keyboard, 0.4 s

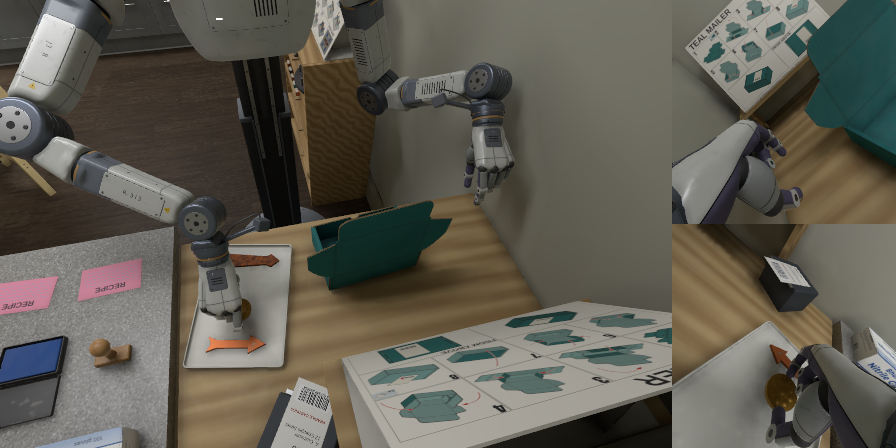R -196 718 294, 0 100 0, 23 0 -97, 26, tips 17 18 107, 17 76 108, 6 44 66, -10 41 60, -21 41 54. L 309 580 514, 1 98 -21, -5 21 98, 30, tips 15 -16 124, 15 -78 125, 6 -43 75, -10 -41 66, -21 -39 59. Base. Camera 747, 1 81 59, 100 -2 0

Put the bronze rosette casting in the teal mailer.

R> r2 x15 thumb 0 1 -1 index 0 -1 -1 middle 0 1 -1 ring 0 1 -1 little 0 1 -1
